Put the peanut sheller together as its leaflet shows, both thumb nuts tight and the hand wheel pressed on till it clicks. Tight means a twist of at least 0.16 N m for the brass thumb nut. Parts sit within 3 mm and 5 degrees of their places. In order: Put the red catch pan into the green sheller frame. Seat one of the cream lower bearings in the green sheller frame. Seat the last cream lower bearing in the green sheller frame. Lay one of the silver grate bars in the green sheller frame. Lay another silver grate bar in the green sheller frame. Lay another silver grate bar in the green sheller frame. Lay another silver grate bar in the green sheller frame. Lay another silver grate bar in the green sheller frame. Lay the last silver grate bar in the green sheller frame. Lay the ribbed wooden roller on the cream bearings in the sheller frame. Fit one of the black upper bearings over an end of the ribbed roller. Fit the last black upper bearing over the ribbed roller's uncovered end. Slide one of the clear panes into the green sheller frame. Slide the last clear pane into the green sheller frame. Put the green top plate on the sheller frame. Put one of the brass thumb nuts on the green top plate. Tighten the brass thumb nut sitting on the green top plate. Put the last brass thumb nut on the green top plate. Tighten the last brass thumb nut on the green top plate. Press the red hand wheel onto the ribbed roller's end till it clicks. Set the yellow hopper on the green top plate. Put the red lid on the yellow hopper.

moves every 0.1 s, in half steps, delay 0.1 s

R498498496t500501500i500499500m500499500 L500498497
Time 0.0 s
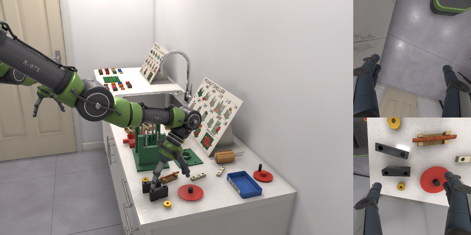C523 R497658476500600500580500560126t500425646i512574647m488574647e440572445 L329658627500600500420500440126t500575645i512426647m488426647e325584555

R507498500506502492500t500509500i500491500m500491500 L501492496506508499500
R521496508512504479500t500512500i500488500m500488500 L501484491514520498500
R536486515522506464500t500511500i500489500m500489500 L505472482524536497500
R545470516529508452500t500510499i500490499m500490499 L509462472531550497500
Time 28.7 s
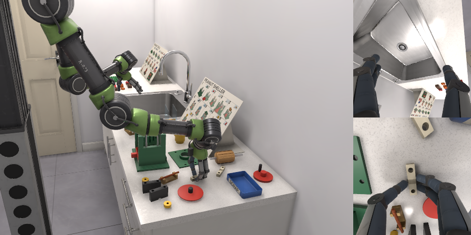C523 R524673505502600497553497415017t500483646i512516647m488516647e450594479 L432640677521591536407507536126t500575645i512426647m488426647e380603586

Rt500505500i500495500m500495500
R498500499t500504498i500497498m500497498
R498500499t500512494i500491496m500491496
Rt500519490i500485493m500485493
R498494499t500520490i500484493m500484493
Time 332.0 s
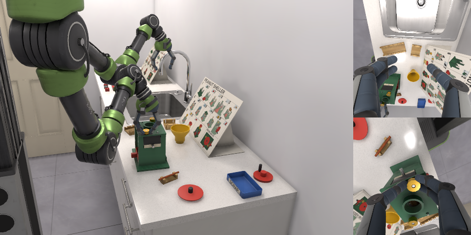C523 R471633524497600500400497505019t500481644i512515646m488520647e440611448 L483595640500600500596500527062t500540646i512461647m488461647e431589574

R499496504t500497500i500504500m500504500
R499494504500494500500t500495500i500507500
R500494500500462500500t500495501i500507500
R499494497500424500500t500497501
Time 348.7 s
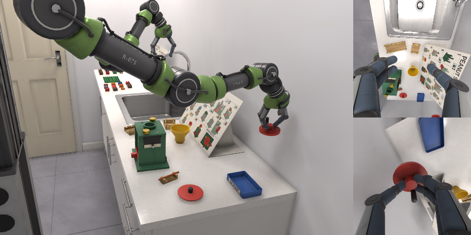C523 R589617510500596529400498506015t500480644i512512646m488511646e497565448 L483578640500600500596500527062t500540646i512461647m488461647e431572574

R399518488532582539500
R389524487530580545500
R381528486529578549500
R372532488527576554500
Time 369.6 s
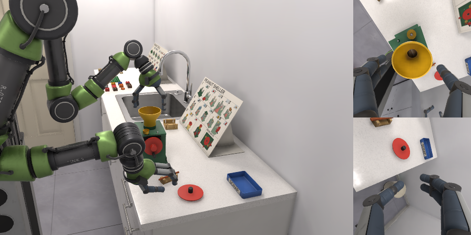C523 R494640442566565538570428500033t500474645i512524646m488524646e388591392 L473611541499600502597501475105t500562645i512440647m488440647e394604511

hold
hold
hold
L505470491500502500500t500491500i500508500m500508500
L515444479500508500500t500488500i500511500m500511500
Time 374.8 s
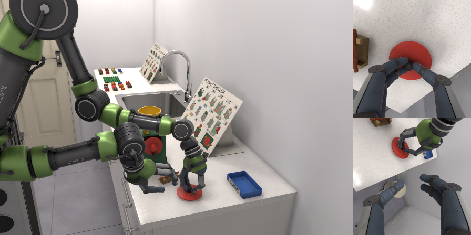C523 R494640442566565538570428500033t500474645i512524646m488524646e388591392 L516670479493600506576509436007t500509644i512485646m488484646e424600506

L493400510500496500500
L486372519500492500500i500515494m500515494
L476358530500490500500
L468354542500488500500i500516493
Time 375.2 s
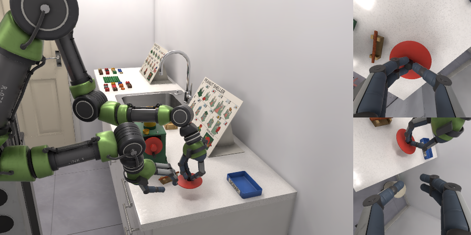C523 R494640442566565538570428500033t500474645i512524646m488524646e388591392 L515652481494600505578508439005t500508644i512485646m488486646e420601507

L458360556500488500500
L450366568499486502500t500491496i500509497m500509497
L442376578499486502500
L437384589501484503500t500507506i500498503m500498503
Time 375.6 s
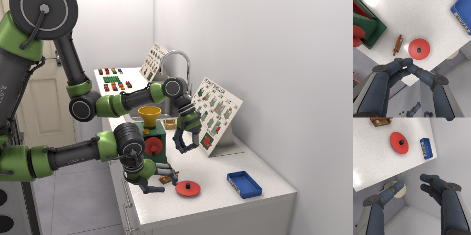C523 R494640442566565538570428500033t500474645i512524646m488524646e388591392 L509632490494600504582508444000t500499640i512493643m488493644e417602509

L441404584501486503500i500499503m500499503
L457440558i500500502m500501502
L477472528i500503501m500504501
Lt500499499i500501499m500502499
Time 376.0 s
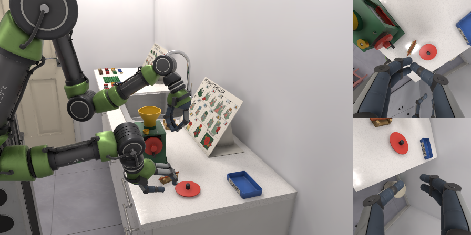C523 R494640442566565538570428500033t500474645i512524646m488524646e388591392 L500618502493600504586508450000t500505645i512493647m488493647e414602511

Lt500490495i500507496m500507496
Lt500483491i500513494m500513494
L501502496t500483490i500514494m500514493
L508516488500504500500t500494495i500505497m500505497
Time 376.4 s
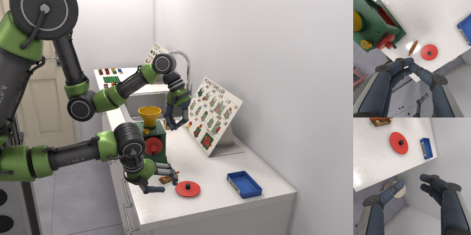C523 R494640442566565538570428500033t500474645i512524646m488524646e388591392 L500618502492600504586509450000t500501643i512496645m488496645e414602511

L516534474500510500500t500510500i500492500m500492500
L529568461500512500500t500520503i500484502m500484502
L536598450500514500500t500519503m500485502
L540622445501512498500
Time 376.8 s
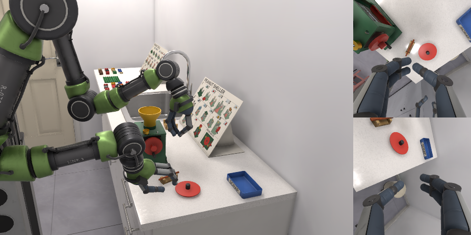C523 R494640442566565538570428500033t500474645i512524646m488524646e388591392 L505627497492600505583510445015t500517645i512484646m488484646e415602510

L542632446499512497500
L539634447499512497500i500498500m500498500
L535628454499512497500
L526608464499510497500
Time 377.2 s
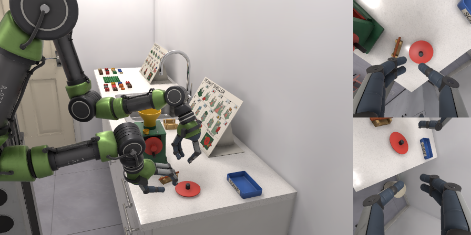C523 R494640442566565538570428500033t500474645i512524646m488524646e388591392 L512649488492600506579510439025t500522645i512480647m488480647e417602509

L516584476499508497500
L507550485
L502524494
hold
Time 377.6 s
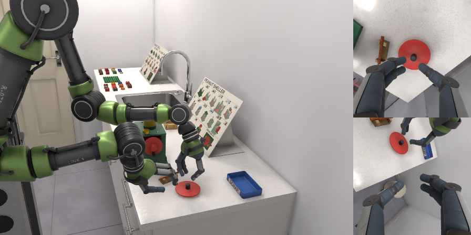C523 R494640442566565538570428500033t500474645i512524646m488524646e388591392 L514660485493600506577509436025t500522645i512480647m488480647e419601508

hold
hold
L498514499500502500500
L498528499
L498544499
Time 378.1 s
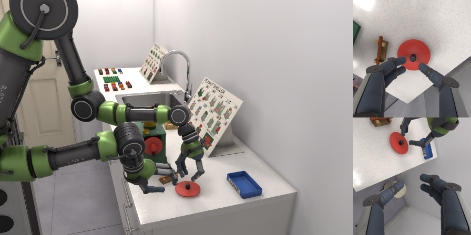C523 R494640442566565538570428500033t500474645i512524646m488524646e388591392 L514661485493600505576509436025t500522645i512480647m488480647e419601508

L498550499
L498546499
L497538501
L497522501
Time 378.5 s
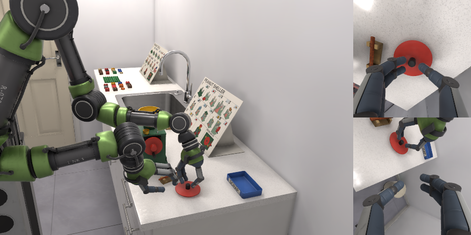C523 R494640442566565538570428500033t500474645i512524646m488524646e388591392 L514669485493600506576509436025t500522645i512480647m488480647e420601508

hold
hold
hold
L497502501500502500500t500496500i500505500m500505500
hold
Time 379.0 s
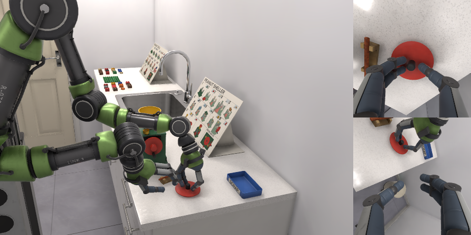C523 R494640442566565538570428500033t500474645i512524646m488524646e388591392 L514671485493600505576509436025t500522645i512480647m488480647e420601508

Lt500496500i500505500m500505500
L498502499t500496501i500505500m500505500
Lt500496501i500506500m500501500
Lt500496500i500500499
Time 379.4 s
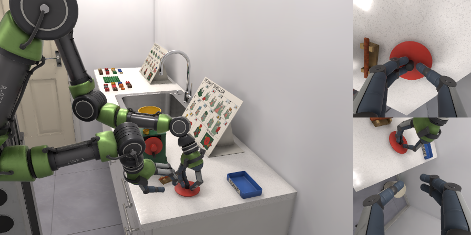C523 R494640442566565538570428500033t500474645i512524646m488524646e388591392 L514671485493600505575508435014t500516646i512485647m488484647e421601508

Lt500495500i500500499
Lt500495500
L497502501t500495500
Lt500497499i500504499m500505499
Lt500491495i500511496m500512496
L496500501t500484491i500517494m500517493
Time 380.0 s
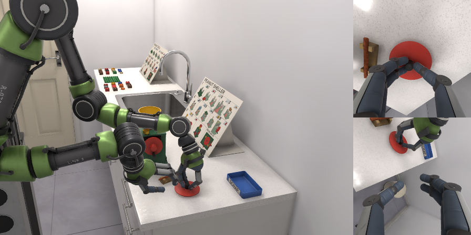C523 R494640442566565538570428500033t500474645i512524646m488524646e388591392 L514671485493600505575508435009t500510645i512484647m488484647e421601508

L497490501t500481489i500517493m500518492
L498476499t500481490
L498468499
L498468499t500482491
